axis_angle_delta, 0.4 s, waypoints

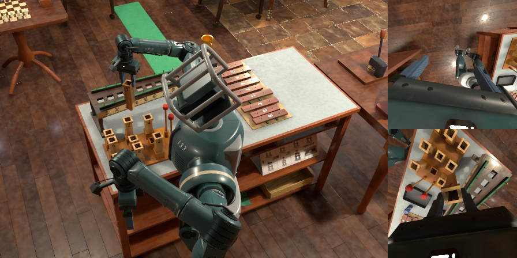R 325 -480 359, -1 1 -100, 91 -41 -1, 41. L 292 297 511, 0 0 -100, 0 -100 0, 110. Base. Camera 194 1023 1577, -8 -70 -71, -100 9 2

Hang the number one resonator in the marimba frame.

right position: 8.6 -6.3 1.2; rotation: -0.01 -0.01 -1.00 24.1; gripper: 3.3
left position: 0.0 0.0 0.0
base: 0.0 0.0 0.0
